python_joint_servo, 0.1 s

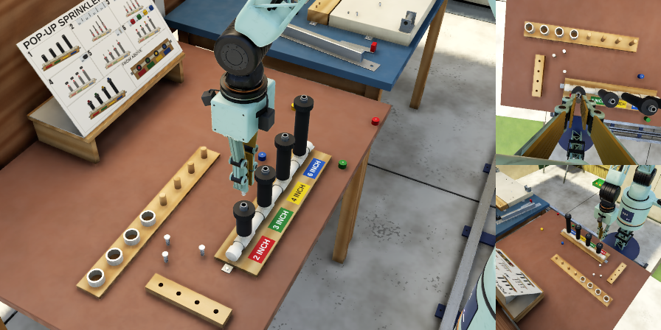R joints -6 29 119 0 32 6, 668 68 233, 0 0 -100, 0 -100 0, 13. Torso joints 165. Camera 252 834 1109, 34 -64 -69, -88 -47 0
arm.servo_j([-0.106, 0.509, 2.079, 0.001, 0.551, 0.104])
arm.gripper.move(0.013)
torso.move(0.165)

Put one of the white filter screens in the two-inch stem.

arm.servo_j([-0.107, 0.511, 2.079, -0.004, 0.551, 0.111])
arm.gripper.move(0.012)
